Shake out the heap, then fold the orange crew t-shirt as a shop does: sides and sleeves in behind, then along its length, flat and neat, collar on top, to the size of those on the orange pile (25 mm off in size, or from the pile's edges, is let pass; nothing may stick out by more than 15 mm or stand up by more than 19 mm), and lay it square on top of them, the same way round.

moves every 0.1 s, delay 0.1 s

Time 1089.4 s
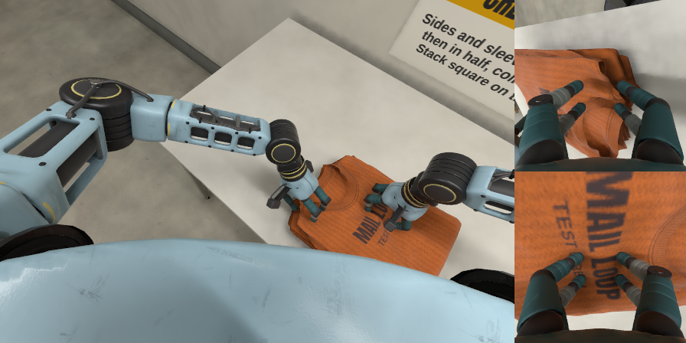C567 R582645286500600501426500567043t518470631i519530631m481530631r481470631e629552240 L534643288537587467436550558044t518530631i519469631m481470631r481529631e440574306 E506566

L490502504r500503500
Rt500499500 L490503504
Ri500502501 L489502504r500505501
Rm500501501 L488501504r500507501
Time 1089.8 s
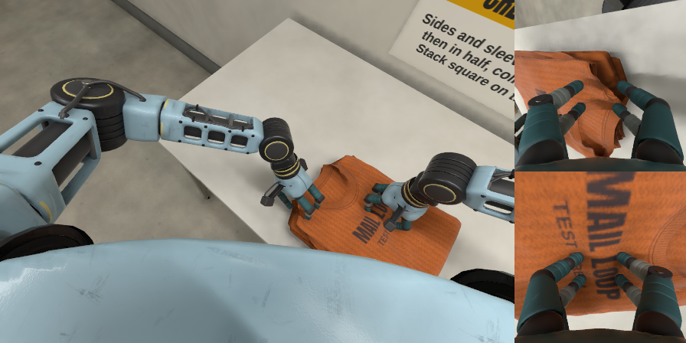C567 R582645286500600501426500567043t518470631i519530631m481530631r481470631e629552240 L531644290537587467436550558044t518530631i519469631m481470631r481526630e437574305 E506566

L488501504r500508501
R500501499r500498500 L488500505r500509501
R500494499i500502500 L489495505r500508501
R500487499 L489488505r500501501e490490503
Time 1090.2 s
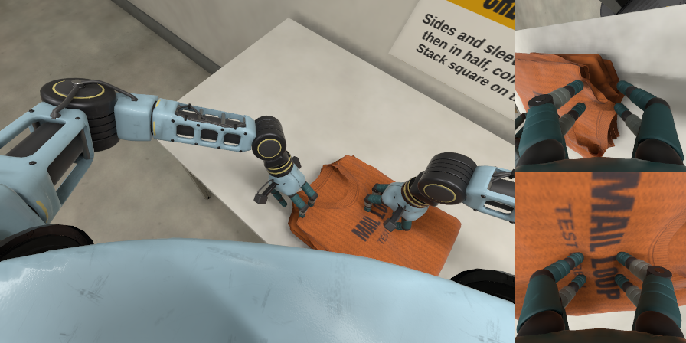C567 R582645286500600501426500567043t518470631i519530631m481530631r481470631e629552240 L527645291537587467436550558044t518530631i519469631m481470631r481531631e434574305 E506566

R499480499 L489483504r500498500
R499476499r500499500 L489481504r500497500
R499473499i500499500m500500499r500501500 L490479502
R499471500m500499499 L492477501r500498500
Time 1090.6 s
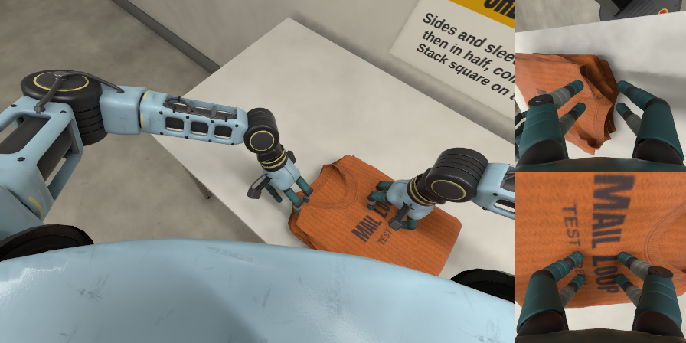C567 R582640286500600501426499567046t518469631i519531631m481531632r481469631e630550236 L523640293537587467436550558044t518530631i519469631m481470631r481532631e430570306 E506566

R498471499 L494475501
R499472499 L495475500
R499480499t500501500 L497482500
R499489499 L498490499
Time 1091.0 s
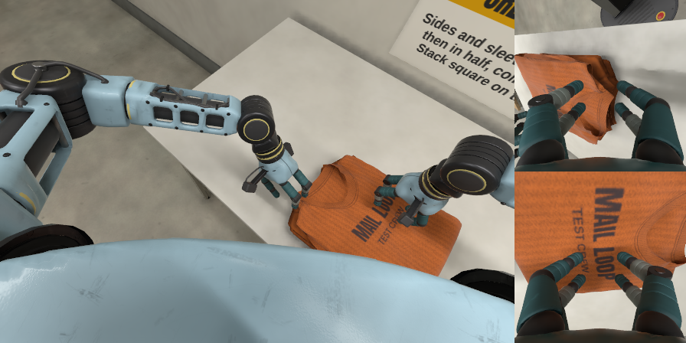C567 R582630286500600501426499567045t518469631i519531631m481530631r481470631e630549232 L521632294537587467435550558044t518530631i519469631m481470631r481530631e427566306 E506566

hold
hold
hold
hold
hold
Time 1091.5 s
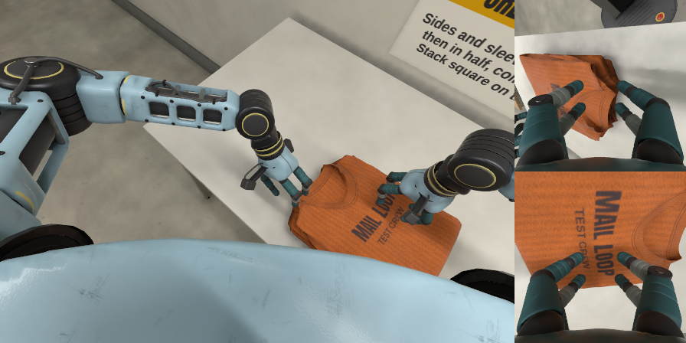C567 R582628286500600501426499567044t518470631i519531631m481530631r481470631e630548231 L521630294537587466436550558044t518530631i519469631m481470631r481530631e426565306 E506566

hold
R498499499 L498500499
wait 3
B500500499
B496498491
B488496476
L500499498 B479493459
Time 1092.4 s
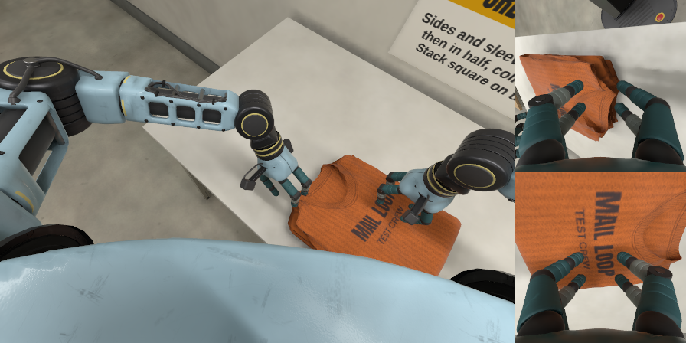C567 R582628286500600500426500567044t518470631i519531631m481530631r481470631e630548231 L521630293537587466436550558044t518530631i519469631m481470631r481530631e426565306 E506566

B472491445
B466489436
L500499498500500500500 B464488431
B465488432
